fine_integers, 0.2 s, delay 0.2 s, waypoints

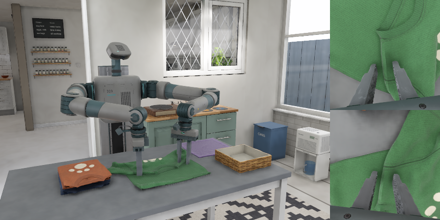R 695 0 24, -4 0 -100, -97 23 4, 34. L 634 240 16, -3 -3 -100, -69 -73 4, 34. Base. Camera 1800 -228 517, -94 30 -19, 31 95 -1
69480,-4,2392,19396,-24399,-400,3393,63388,23970,1641,28842,-11449,-187,3413,0,0,0

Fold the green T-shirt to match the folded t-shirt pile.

69485,-36,1900,19397,-24397,-397,3393,63406,23970,1586,28811,-11663,-134,3409,0,0,0
